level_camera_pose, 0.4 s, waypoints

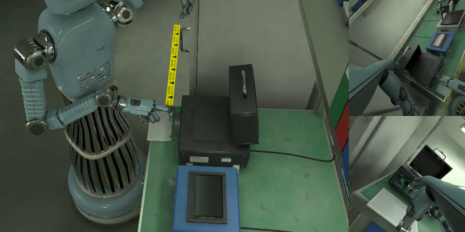R -104 1268 1109, 23 97 -2, 97 -23 -5, 108, tips 16 26 127, 26 152 127, 7 152 128, -9 63 72, -21 60 63. L -36 784 1226, -37 91 20, -79 -42 44, 108, tips 16 -23 126, 25 -155 127, 6 -155 127, -11 -156 122, -28 -156 103. Camera 2115, -2 75 66, 100 2 0
R474817527523597498597477495108t500500500i500500500m500500500r500500500l500500500 L491696557463591520421458544108t500500500i500500500m500500500r500500500l500500500

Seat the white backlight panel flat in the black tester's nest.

R474822528523597499597477495108t500501501l501500500
